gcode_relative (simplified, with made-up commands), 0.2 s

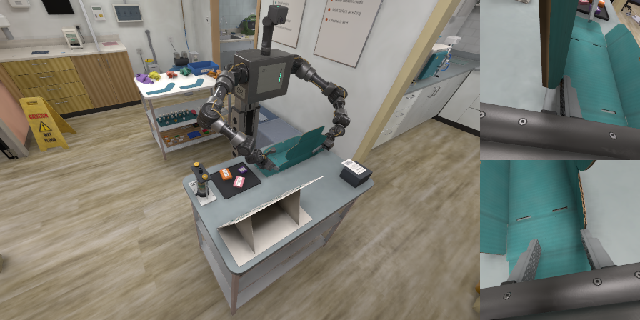R 516 -233 859, 0 76 -65, 100 -1 -1, 58. L 558 56 880, -1 -91 -42, -100 0 3, 3. Base. Camera 1121 -905 1659, -61 43 -66, 54 84 4

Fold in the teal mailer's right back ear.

T1 G91 G1 X-20.7 Y31.4 Z-3.7
T2 G91 G1 X0.0 Y0.0 Z0.0 A0.0 B0.0 C0.0 S0.0
